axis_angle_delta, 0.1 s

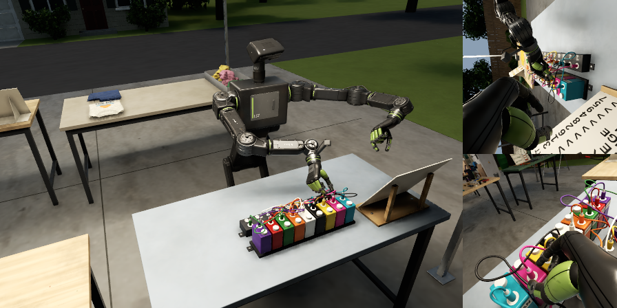R 640 58 138, 65 37 -66, 49 -87 0, 13, tips 15 27 124, 15 67 125, 6 44 74, -10 40 66, -22 39 60. L 610 328 273, 65 -30 -70, 41 91 0, 13, tips 15 -27 124, 15 -67 125, 6 -44 74, -10 -40 66, -21 -39 59. Base. Camera 1524 -659 935, -83 27 -49, 33 94 -4

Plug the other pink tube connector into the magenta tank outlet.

right position: -2.0 -0.5 1.5; rotation: -0.28 0.41 0.87 7.5; gripper: 1.3; thumb: -0.1 -0.1 0.0; index: 0.0 0.0 0.0; middle: 0.0 0.0 0.0; ring: 0.0 0.0 -0.1; little: 0.0 0.0 0.0
left position: 0.0 0.0 0.0; gripper: 1.3; thumb: 0.0 0.1 0.0; index: 0.0 0.0 0.0; middle: 0.0 0.0 0.0; ring: 0.0 0.0 0.0; little: 0.1 0.0 0.0
base: 0.0 0.0 0.0
